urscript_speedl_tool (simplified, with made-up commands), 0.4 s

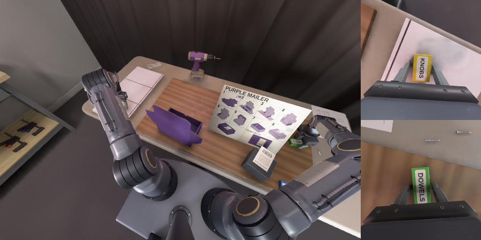R 726 732 294, 25 97 -3, -11 0 -99, 58. L -419 723 553, -3 97 -25, -100 0 10, 59. Base. Camera 761, 0 85 53, 100 0 0

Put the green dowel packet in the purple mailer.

right: speedl(in_tool([0.000, 0.000, 0.001, -0.01, 0.00, 0.00]), a=5)
right: rq_move(130)
left: speedl(in_tool([0.001, 0.000, 0.001, 0.00, 0.01, 0.00]), a=5)
left: rq_move(132)
set_base([0.000, 0.000, 0.000])
